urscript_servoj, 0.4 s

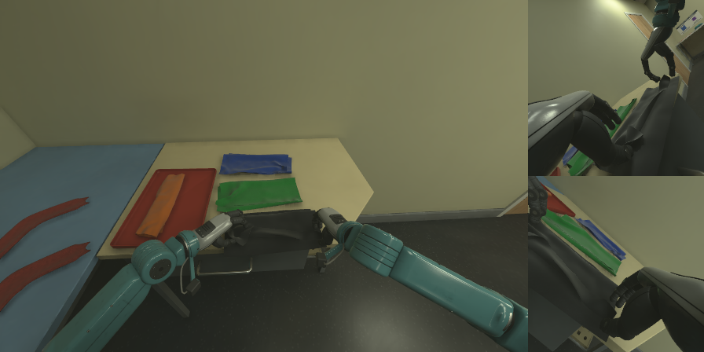R joints 35 44 -51 127 9 -74 60, 482 -160 832, 20 7 -98, 98 8 20, 32, tips 15 24 124, 21 71 125, 4 70 125. L joints 13 29 -27 115 44 -32 -12, 484 76 833, 38 -43 -82, -63 53 -57, 40, tips 15 -19 124, 21 -74 125, 4 -75 125. Torso joints 262. Base. Head 0 41. Camera 170 0 1325, 75 0 -66, 0 -100 0
servoj([0.6155, 0.7598, -0.8946, 2.2128, 0.1507, -1.2874, 1.0474]) # right
rq_move(170) # right
set_thumb([0.015, 0.024, 0.124]) # right
set_index([0.021, 0.071, 0.125]) # right
set_middle([0.004, 0.070, 0.125]) # right
servoj([0.2260, 0.5062, -0.4667, 2.0156, 0.7706, -0.5644, -0.2128]) # left
rq_move(149) # left
set_thumb([0.015, -0.019, 0.124]) # left
set_index([0.021, -0.074, 0.125]) # left
set_middle([0.004, -0.075, 0.125]) # left
set_torso([0.262])
set_base([0.000, 0.000, 0.0000])
set_head([0.0001, 0.7195])

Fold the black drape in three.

servoj([0.6064, 0.7592, -0.8972, 2.2028, 0.1401, -1.2731, 1.0497]) # right
servoj([0.2320, 0.4734, -0.4738, 2.0120, 0.7366, -0.5806, -0.2032]) # left
rq_move(150) # left
set_thumb([0.015, -0.020, 0.124]) # left
